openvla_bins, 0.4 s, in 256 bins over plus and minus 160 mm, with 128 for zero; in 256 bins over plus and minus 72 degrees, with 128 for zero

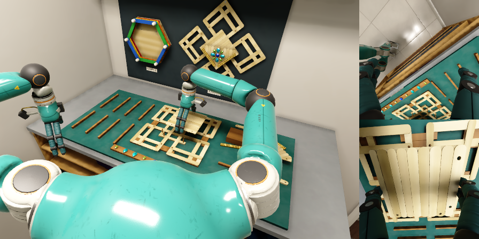R 34 3 1014, -3 79 61, -44 54 -72, 126, tips 0 -82 142, 12 82 142, -12 82 142. L -423 59 776, -3 79 61, -37 -58 73, 126, tips 0 88 138, 12 -86 139, -12 -87 139. Base. Camera 1507, 2 -80 -60

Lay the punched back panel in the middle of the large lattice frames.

100 140 143 128 128 128 255 128 128 128 128 128 128 128 128 128 128 128 128 128 128 128 255 128 128 128 128 128 128 128 128 128 128 128 128
